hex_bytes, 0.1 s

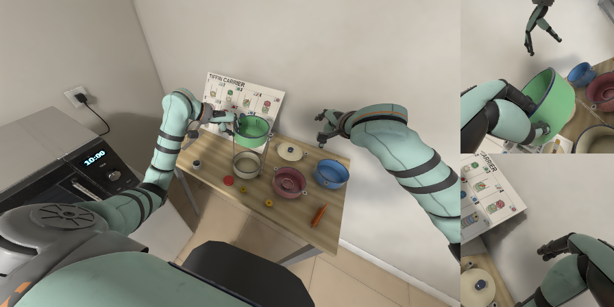R 284 327 377, 4 95 31, 13 -32 94, 81, tips 13 -10 103, 18 89 104, 3 90 105. L 11 361 406, 35 93 8, -90 36 -24, 0, tips 12 -35 104, 17 -44 105, 2 -45 105. Base. Head 20 47. Camera 593, -1 75 66, 100 1 0

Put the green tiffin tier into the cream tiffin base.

8008008008008008000008008008008008008008008008007FD80980E7FA80780CFFF800800800800800800800800800800800800800800
